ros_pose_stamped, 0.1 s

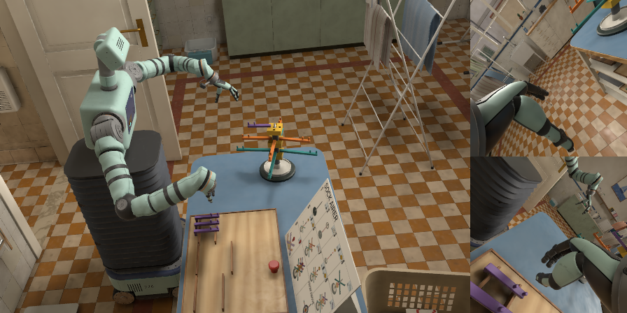R 429 -389 108, 5 2 -100, 6 100 2, 19, tips 13 24 104, 20 55 105, 6 56 105. L 505 241 150, 0 0 -100, -100 0 0, 81, tips 13 10 103, 18 -89 104, 3 -90 105. Base. Camera 598 -1637 1256, -4 79 -61, 99 -3 -10
right_pose: {position: {x: 0.4290, y: -0.3887, z: 0.1085}, orientation: {x: 0.030, y: 0.999, z: 0.009, w: 0.024}}
right_gripper: {position: 0.0193}
right_thumb: {thumb_x: 0.0127, thumb_y: 0.0236, thumb_z: 0.1041}
right_index: {index_x: 0.0200, index_y: 0.0551, index_z: 0.1054}
right_middle: {middle_x: 0.0058, middle_y: 0.0559, middle_z: 0.1049}
left_pose: {position: {x: 0.5052, y: 0.2408, z: 0.1502}, orientation: {x: 0.707, y: -0.707, z: -0.001, w: 0.001}}
left_gripper: {position: 0.0806}
left_thumb: {thumb_x: 0.0127, thumb_y: 0.0103, thumb_z: 0.1033}
left_index: {index_x: 0.0178, index_y: -0.0890, index_z: 0.1043}
left_middle: {middle_x: 0.0035, middle_y: -0.0895, middle_z: 0.1052}
base: {forward: 0.0000, left: 0.0000, turn_left: 0.000}

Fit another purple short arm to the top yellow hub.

right_pose: {position: {x: 0.4023, y: -0.4107, z: 0.0784}, orientation: {x: 0.015, y: 1.000, z: 0.002, w: 0.004}}
right_gripper: {position: 0.0195}
right_thumb: {thumb_x: 0.0128, thumb_y: 0.0242, thumb_z: 0.1041}
right_index: {index_x: 0.0200, index_y: 0.0552, index_z: 0.1053}
right_middle: {middle_x: 0.0058, middle_y: 0.0559, middle_z: 0.1048}
left_pose: {position: {x: 0.5054, y: 0.2410, z: 0.1500}, orientation: {x: 0.707, y: -0.707, z: 0.000, w: 0.002}}
